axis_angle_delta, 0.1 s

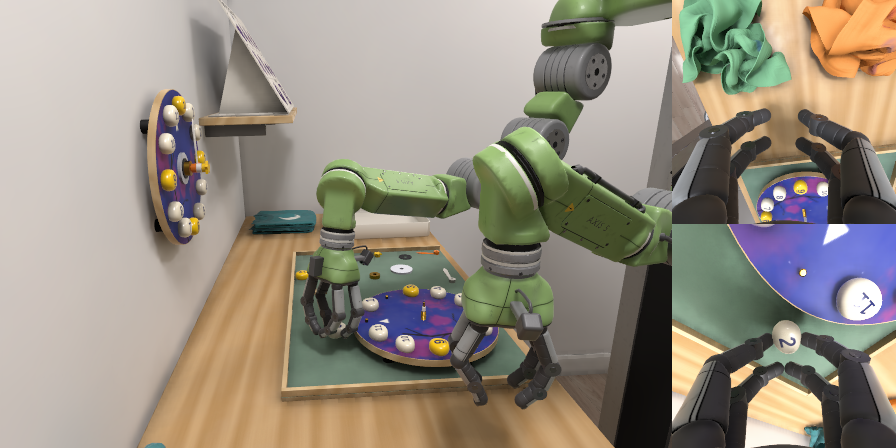R 623 65 53, 13 11 -99, -64 77 0, 27, tips 19 -18 147, 18 25 147, -18 8 144, -18 -8 144. L 432 339 122, 0 0 -100, 98 -18 0, 29, tips 19 23 147, 18 -23 146, -18 -23 146, -18 22 146. Base. Camera 643 784 463, -5 -96 -29, -100 6 -2

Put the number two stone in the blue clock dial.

right position: -1.8 -2.6 1.8; rotation: 0.00 0.00 -1.00 23.3; gripper: 1.2; thumb: 0.0 0.7 -0.2; index: 0.0 -1.2 -0.3; middle: 0.0 0.0 0.0; ring: 0.0 0.0 0.0
left position: -0.1 0.0 0.0; rotation: 0.89 -0.46 0.00 0.1; gripper: 2.9; thumb: 0.0 -0.1 0.0; index: 0.0 0.0 0.0; middle: 0.0 0.0 0.0; ring: 0.0 0.0 0.0
base: 0.0 0.0 0.0
